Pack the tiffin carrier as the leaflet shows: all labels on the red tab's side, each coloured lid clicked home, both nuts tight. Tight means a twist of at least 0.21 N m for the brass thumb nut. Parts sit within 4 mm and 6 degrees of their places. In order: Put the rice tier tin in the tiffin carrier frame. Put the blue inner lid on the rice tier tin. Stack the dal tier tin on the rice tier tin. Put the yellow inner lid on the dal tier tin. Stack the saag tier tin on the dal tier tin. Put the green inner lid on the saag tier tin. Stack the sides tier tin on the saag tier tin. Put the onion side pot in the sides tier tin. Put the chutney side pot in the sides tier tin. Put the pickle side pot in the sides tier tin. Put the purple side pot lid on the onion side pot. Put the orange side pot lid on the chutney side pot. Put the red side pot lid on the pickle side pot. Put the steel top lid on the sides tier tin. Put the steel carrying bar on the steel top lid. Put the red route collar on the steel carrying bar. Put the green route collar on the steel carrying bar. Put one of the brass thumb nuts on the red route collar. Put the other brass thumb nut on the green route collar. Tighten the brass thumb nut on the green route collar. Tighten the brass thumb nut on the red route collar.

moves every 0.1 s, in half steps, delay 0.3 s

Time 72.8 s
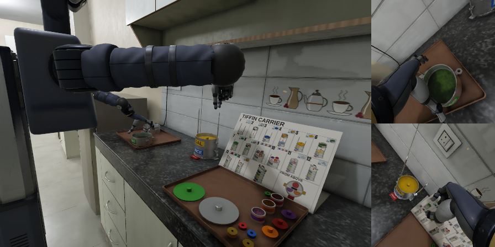C514 R538529457501600500549500587018t515524625i515570626m507544574r490540566l478539560e521493359 L432589541504600502419504441096t515536606i521370607m504369608r488369604l469375583e334515528

R504502455500494500500
R502502479
hold
hold
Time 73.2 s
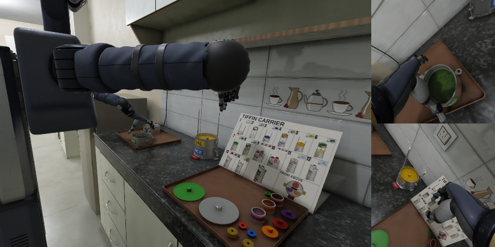C514 R540529439501600500545499590018t515524625i515570626m507544574r490540566l478539560e517495341 L432589541504600502419504441096t515536606i521370607m504369608r488369604l469375583e334515528

hold
hold
hold
hold
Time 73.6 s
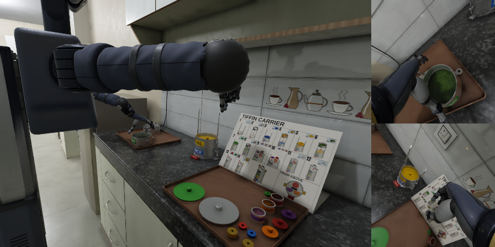C514 R540529438501600500544500590018t515524625i515570626m507544574r490540566l478539560e516496338 L432589541504600502419504441096t515536606i521370607m504369608r488369604l469375583e334515528

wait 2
L499508498
L501520498
L501530498
L499534498
L498528499
L498520501
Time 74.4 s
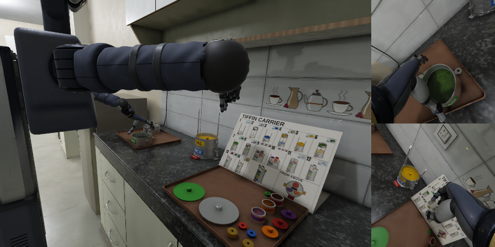C514 R540529438501600500544500590018t515524625i515570626m507544574r490540566l478539560e516496338 L432591541504600502419504441096t515536606i521370607m504369608r488369604l469375583e335516528

L500510500
hold
L500502500
hold
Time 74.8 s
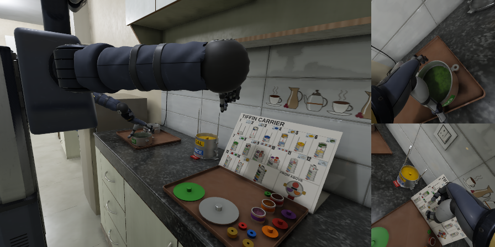C514 R540529438501600500544500590018t515524625i515570626m507544574r490540566l478539560e516496338 L432596541504600502419504441096t515536606i521370607m504369608r488369604l469375583e336519528

hold
hold
Li500510508m500509508r500508507l502506507
L500502500i500513510m500512510r500512510l503509510
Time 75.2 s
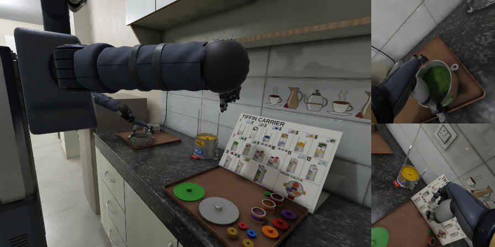C514 R540529438501600500544500590018t515524625i515570626m507544574r490540566l478539560e516496338 L432597541504600502419504441096t515536606i521370607m504369608r488369604l469375583e336519528

Li500514510m500512510r500512509
Li500504503m500513509r500512508l501509508
Lt500497503i500504502m500501500r500505504l500505505
Lt500489508i500508503m500503499
Lt500481512i500513505m500505499r500504501
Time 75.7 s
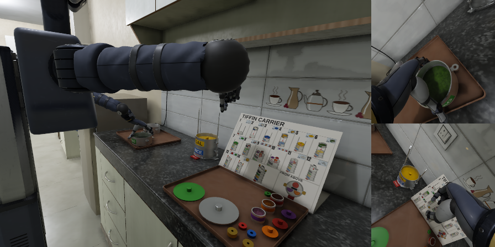C514 R540529438501600500544500590018t515524625i515570626m507544574r490540566l478539560e516496338 L433597541504600502419505441096t515536606i521379615m504379617r488380613l471383592e336519528

Lt500478512i500515506m500507501
Lt500478510i499518507m500510503r500505502l500502501
Lt499480509i499521508m500513505l500505503
Li499522508m500514505r501505502
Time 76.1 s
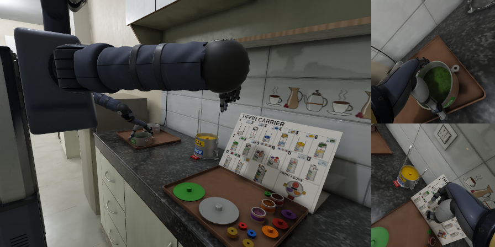C514 R540529437501600500544500590018t515524625i515570626m507544574r490540566l478539560e516496338 L433597541504600502419504441096t516531612i521382616m504382618r487385617l471388597e336519528

Lt498482507r501506502
Lt498482506r501506502l500501501
hold
hold
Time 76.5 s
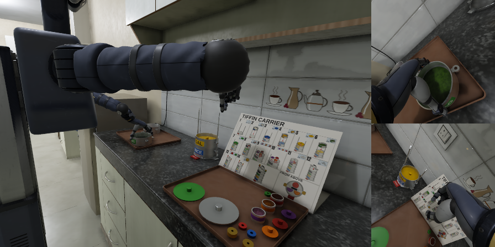C514 R540529437501600500544500590018t515524625i515570626m507544574r490540566l478539560e516496338 L433597541504600503419505441096t516525616i521383617m504384620r487386618l472392599e336519528

L498488499t497485505i499523508r501507502
L499468498
L506434498t495487505
L515408496
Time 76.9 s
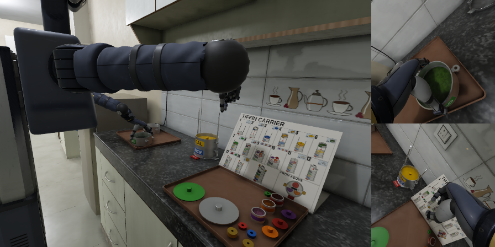C514 R540529437501600500544500590018t515524625i515570626m507544574r490540566l478539560e516496338 L433597541504600503419505441096t517523617i521383617m504384620r487387618l472393600e336519528

L535398486
L558402475t495487505m501513503r502506502
L571410472500500500500
L577418472t495488504r502507502e573512523
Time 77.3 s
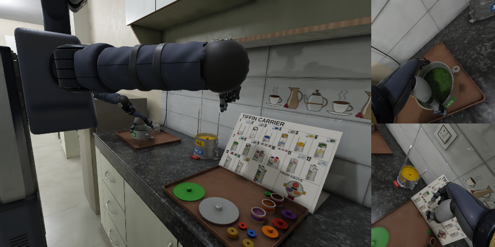C514 R540529438501600500544500590018t515524625i515570626m507544574r490540566l478539560e516496338 L434583540504600502420504441096t516525617i522383618m504384620r487387618l472393600e334515528

L581422469
L581424469
L582426467502498499500
L584428466t496488504i497523507r501508503
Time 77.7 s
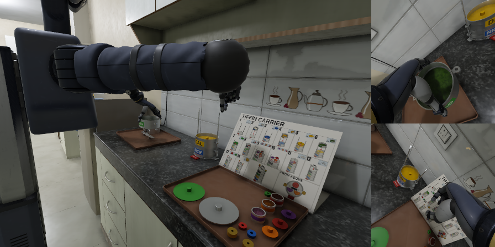C514 R540529438501600500544500590018t515524625i515570626m507544574r490540566l478539560e516496338 L450564534504600502420504441096t515525617i522384618m504385621r487388618l472393600e345516532

L588430465
L588432467
L588436465i498524507m501514503r502510503e607478491
L588436465e604470485
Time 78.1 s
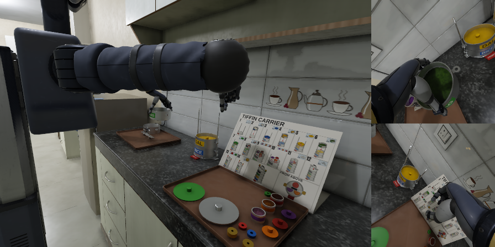C514 R540529438501600500544500590018t515524625i515570626m507544574r490540566l478539560e516496338 L467549527504600503420505440096t516524617i522384618m504384621r487388618l472393600e367518535

L590438464e604470477
L592440464e603468469
L593444461e599466462
L593448461501500498500e592458457
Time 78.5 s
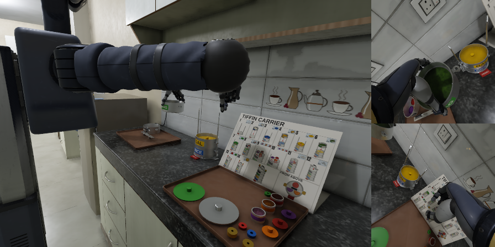C514 R540529438501600500544500590018t515524625i515570626m507544574r490540566l478539560e516496338 L486536520503600503420504440096t516524617i521384618m504385621r487388619l472393600e390514533

L595452463i498525507r502511503
L597458462
L601470459
L599484462501498498500
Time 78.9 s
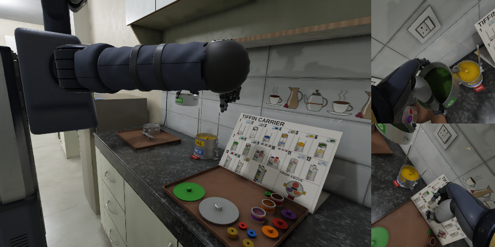C514 R540529438501600500544500590018t515524625i515570626m507544574r490540566l478539560e516496338 L507525512504600503420505440096t516524617i521384618m504385621r487388619l472393600e412506525

L583510468
L560538477
R498498501 L532566489
L510578499
